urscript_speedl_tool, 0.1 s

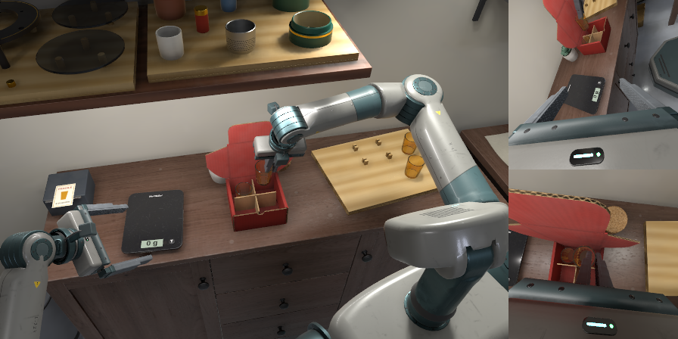R 41 821 804, -13 92 38, 98 7 17, 10. L -294 782 548, 45 66 60, 49 38 -78, 128. Base. Camera 961, -1 72 70, 100 1 0

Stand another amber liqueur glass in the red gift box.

speedl(in_tool([-0.054, 0.008, 0.126, 0.00, 0.00, 0.00]), a=5) # right
rq_move(240) # right
speedl(in_tool([0.000, 0.000, 0.000, 0.00, 0.00, 0.00]), a=5) # left
rq_move(0) # left
set_base([0.000, 0.000, 0.00])
